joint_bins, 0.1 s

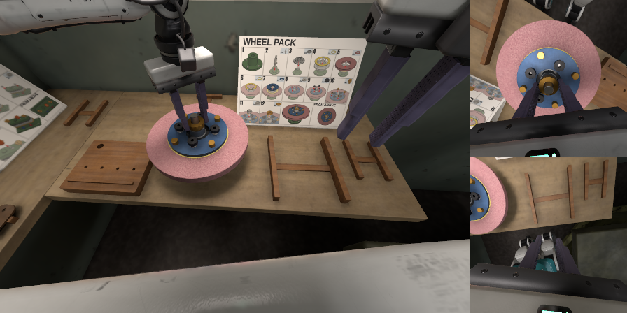R joints 148 52 -111 122 -47 95 90, 300 -211 303, 0 0 -100, -42 -91 0, 35. L joints 109 18 -104 81 -71 85 88, 502 69 167, 0 0 -100, -47 88 0, 46. Torso joints 385. Base. Head -5 54. Camera 143 -7 484, 58 -6 -81, -9 -100 0

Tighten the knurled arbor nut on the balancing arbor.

128 128 128 128 128 128 128 70 125 129 132 128 125 131 83 72 128 128 128 128 128 128
